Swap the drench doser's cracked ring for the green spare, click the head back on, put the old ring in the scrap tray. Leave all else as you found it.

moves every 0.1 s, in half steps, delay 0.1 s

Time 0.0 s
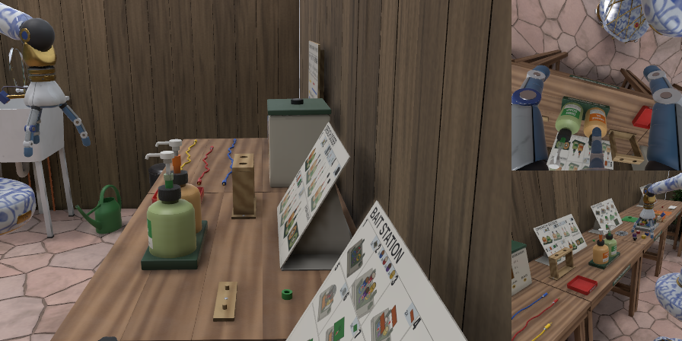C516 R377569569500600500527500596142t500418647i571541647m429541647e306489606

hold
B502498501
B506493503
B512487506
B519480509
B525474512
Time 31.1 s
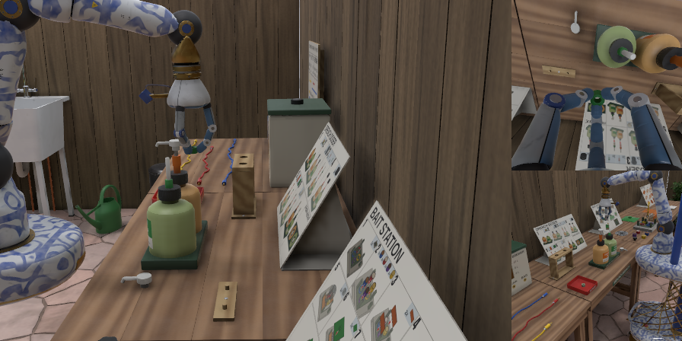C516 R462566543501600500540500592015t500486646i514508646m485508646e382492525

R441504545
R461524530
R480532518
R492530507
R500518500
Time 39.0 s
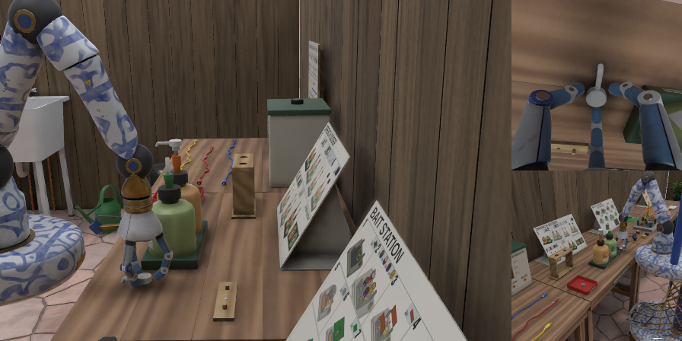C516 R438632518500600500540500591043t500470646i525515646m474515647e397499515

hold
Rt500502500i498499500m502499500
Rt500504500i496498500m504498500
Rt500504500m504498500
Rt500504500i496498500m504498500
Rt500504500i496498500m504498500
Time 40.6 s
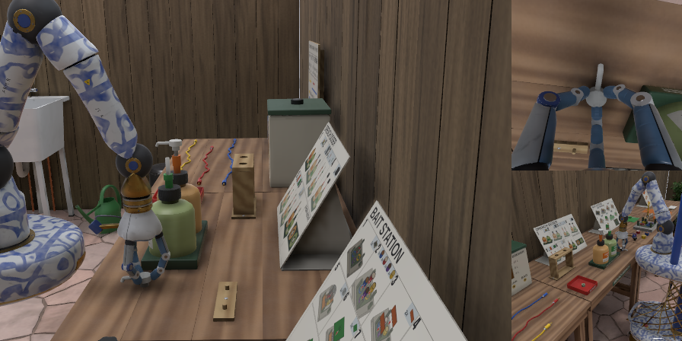C516 R438630518500600500541500591024t500480646i517510646m482510646e395498516

R503428505
R506410509t500518491i477487486m524486486
R507400516t500521489i474486483m527484483
R508398522t500523487i472484480m529483480
R509396526t500524487i471484479m530482479
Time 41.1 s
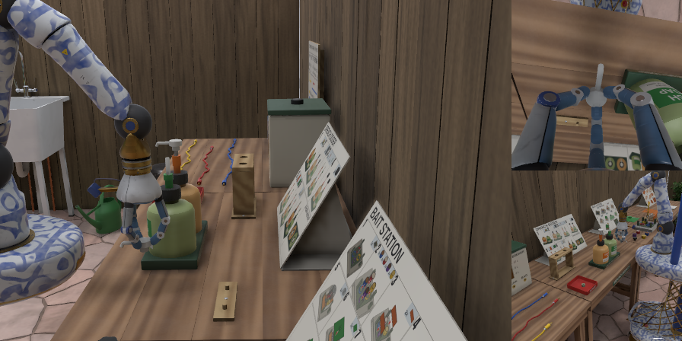C516 R439609521501600500541500591024t500480646i517510646m482510646e381492520

R510398529
R513400534m530482478
R514402538
R514404542
R515404546
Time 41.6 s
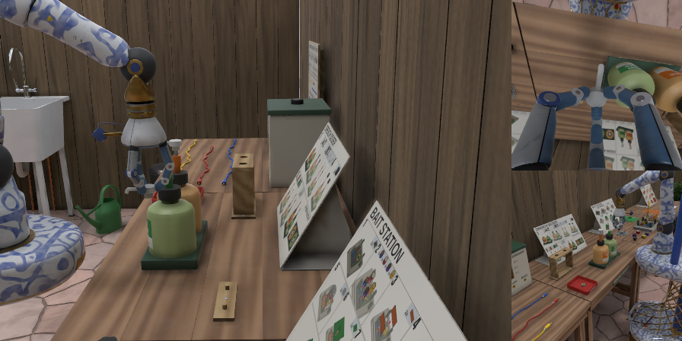C516 R441582530501600500540500591024t500480645i517510645m482510646e366489527

R519412555
R522418562
R521440566
R520464568
R518496559
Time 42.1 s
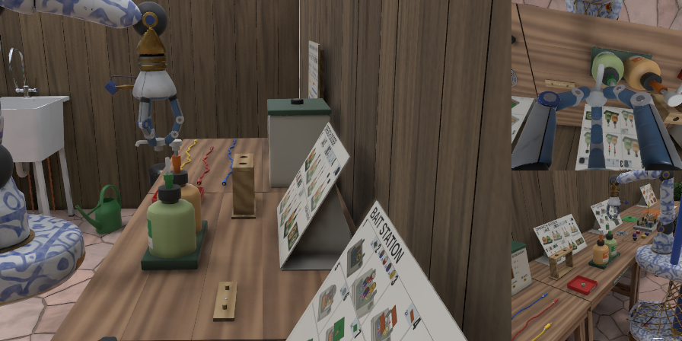C516 R446562546500600500540500591024t500480645i516510645m482510646e366489529

R513520544
R507532524
R502532509
R502522502
hold
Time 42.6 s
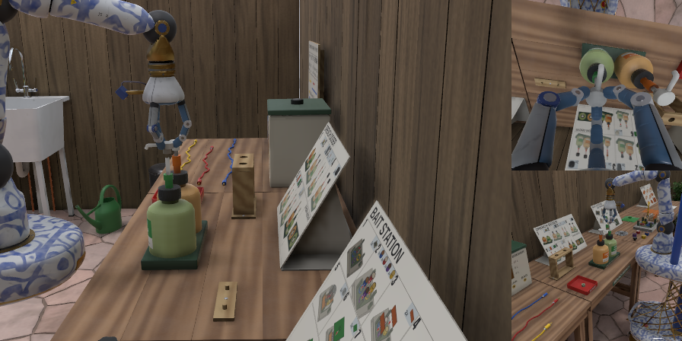C516 R448567554500600500540500591024t500480645i516510645m482510646e372490528

hold
hold
R498502500
R498508500
R498510500
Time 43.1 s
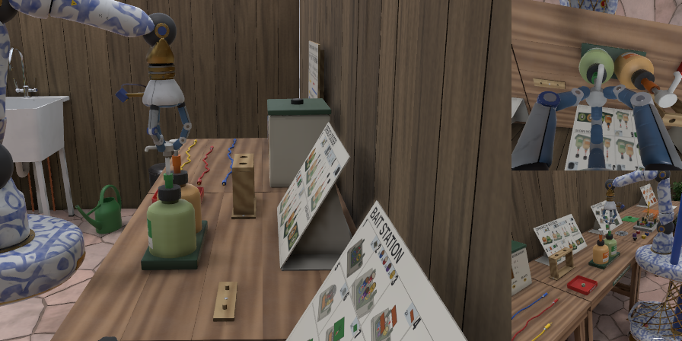C516 R448568554500600500540500591024t500480645i516510645m482510646e372490528

R500510500
R500510500
R500510500
R500510500
R500510500
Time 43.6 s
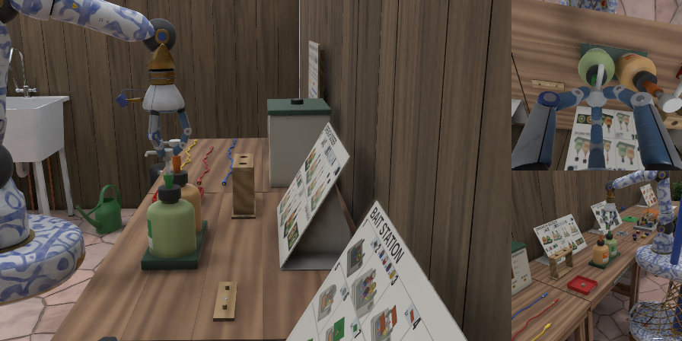C516 R448571554500600500540500591024t500480645i516510645m482510646e373490528

R500510500
R500510500
R500512500
R500500500
hold
